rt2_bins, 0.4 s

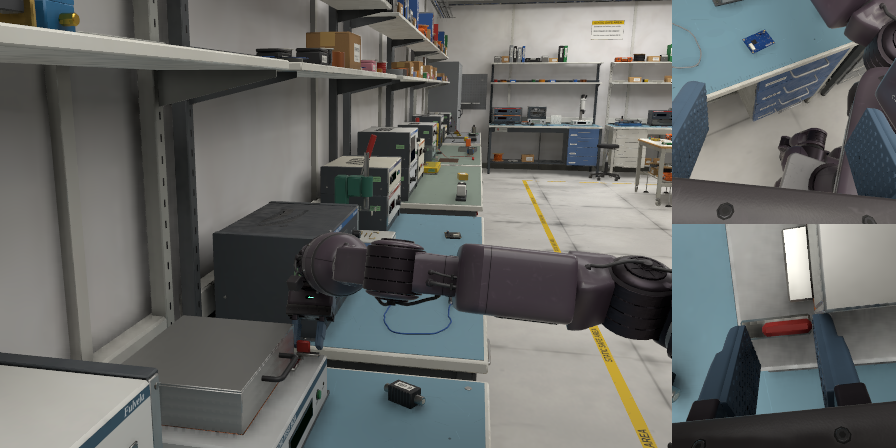R 453 -768 952, 39 43 -82, 74 -67 0, 38. L 363 63 1337, 17 -85 -49, -98 -20 3, 94. Camera 1079 314 1467, -53 -82 -21, -84 54 0

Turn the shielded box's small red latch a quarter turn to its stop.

0 116 122 148 126 129 127 141 128 128 128 128 128 128 0
